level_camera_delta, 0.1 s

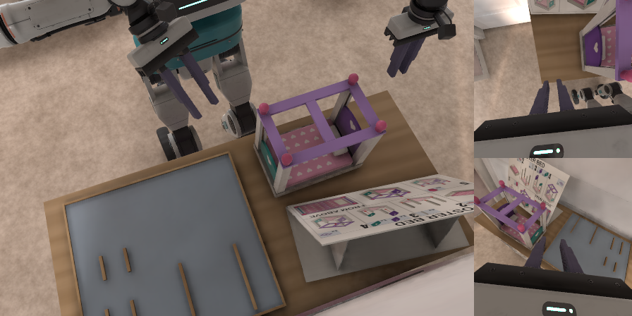R -78 676 410, 50 72 -49, -70 0 -71, 37. L 389 787 579, 3 99 -10, -94 0 -34, 20. Base. Camera 963, -1 92 40, 100 1 0

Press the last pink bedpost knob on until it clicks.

done
